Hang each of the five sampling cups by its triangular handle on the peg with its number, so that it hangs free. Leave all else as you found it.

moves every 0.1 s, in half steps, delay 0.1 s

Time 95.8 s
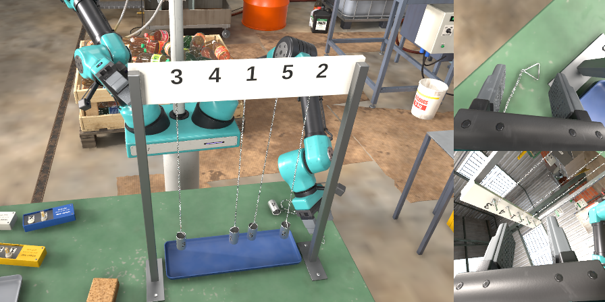C537 R443625476564505423530590531045 L578717453544581461434500425060

R445522515457496554500
R443522515455496557500
R445524513455498557500
R451522511457496554500
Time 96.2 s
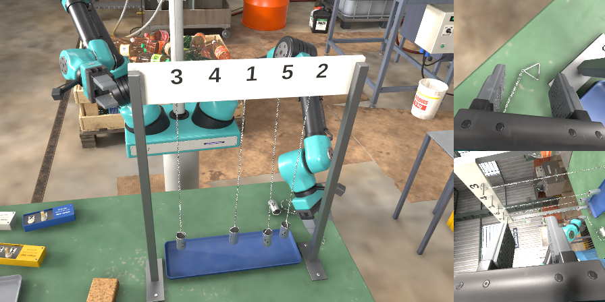C537 R430630479564506423489599499045 L578717453544581461434500425060

R457522510457496554500
R466522508457494554500
R476524505455492555500
R486524503455490555500
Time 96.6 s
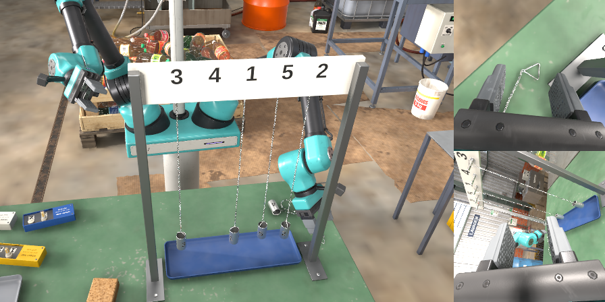C537 R421635481563507423451581467045 L578717453544581461434500425060

R496522500455488553500
R500524500453486551500
R500524500455486549500
R500520500460488542500
